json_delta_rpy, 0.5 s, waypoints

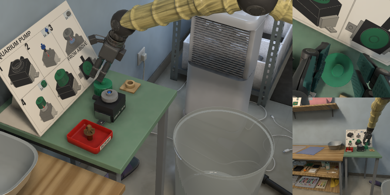R 1041 -316 91, 41 -4 -91, -10 -100 0, 48. Camera 646 1039 1109, 13 -77 -63, -98 -18 1

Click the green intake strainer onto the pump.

{"arm": {"position": {"x": 0.3, "y": -2.2, "z": -26.0}, "rotation": {"roll": -0.1, "pitch": -0.1, "yaw": 0.0}, "grip": 0.38}}
